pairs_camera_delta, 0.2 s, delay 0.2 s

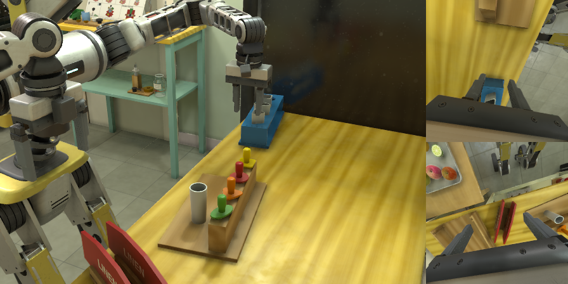R -264 26 809, 0 89 45, 50 -39 78, 110. L 92 -88 1262, 0 89 46, -92 -18 35, 49. Base. Camera 1497, 0 -89 -45

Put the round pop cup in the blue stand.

R: position x=+0 y=+0 z=+0 | L: position x=-37 y=+48 z=-82 rotation rx=-0.5 ry=+6.4 rz=+3.3 | base forward=+0 left=+0 turn_left=+0.0
